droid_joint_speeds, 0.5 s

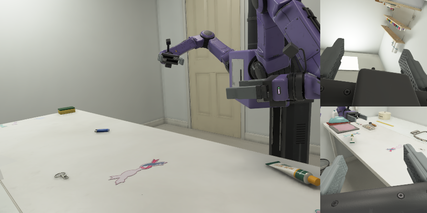R joints 149 47 32 113 57 -66 75, 433 -49 1039, -12 99 -8, 96 14 23, 94. L joints 162 28 -85 114 136 -153 94, 271 520 958, 83 -55 -7, 55 84 -4, 94. Torso joints 569. Camera 452 1173 1055, 4 -98 -20, -100 -3 -7

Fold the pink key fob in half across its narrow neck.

[-0.01, 0.00, 0.00, 0.00, 0.00, 0.00, 0.00, 0.00, -0.21, -0.08, 0.15, -0.05, -0.03, 0.10, -0.41, 0.00, 0.001]
